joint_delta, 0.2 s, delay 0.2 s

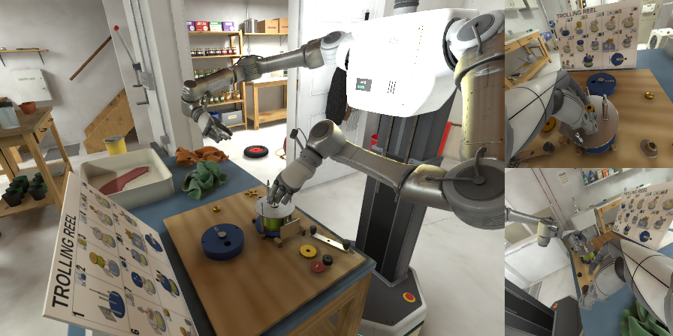R joints 54 66 -60 78 147 -81 -30, 537 -292 212, -71 41 -57, 50 87 0, 21, tips 15 24 122, 17 77 124, 7 47 80, -11 43 71. L joints 40 36 -77 123 1 -91 128, 543 42 108, 22 -37 -90, -87 -49 -1, 5, tips 17 -35 122, 18 -65 123, 7 -48 69, -11 -46 61. Torso joints 803. Base. Camera 852 558 498, -39 -82 -43, -89 44 -4

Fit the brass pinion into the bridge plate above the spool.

Rt500500500i500500500m500500500r500501500 L498500499498498503500495t499496498i501505498m500500499r500500499 B500500500
